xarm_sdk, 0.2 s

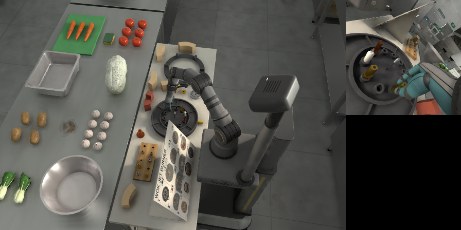R 391 -265 64, 0 0 -100, 29 96 0, 7, tips 12 27 105, 18 47 106, 3 47 105. Base. Camera 181 781 1560, 10 -55 -83, -99 -16 -1
arm.set_servo_cartesian([390.6, -264.6, 64.0, 179.8, -0.1, 163.0])
arm.set_gripper_position(75)
arm.move_thumb(12.4, 27.4, 104.8)
arm.move_index(17.6, 47.4, 105.7)
arm.move_middle(3.3, 46.9, 105.3)
base.move(0.0, 0.0, 0.0)

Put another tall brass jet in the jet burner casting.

arm.set_servo_cartesian([390.4, -264.7, 62.1, 179.8, -0.1, 163.1])
arm.set_gripper_position(51)
arm.move_thumb(12.3, 26.4, 104.7)
arm.move_index(17.6, 46.3, 105.7)
arm.move_middle(3.3, 45.8, 105.2)
base.move(0.1, -0.1, 0.0)
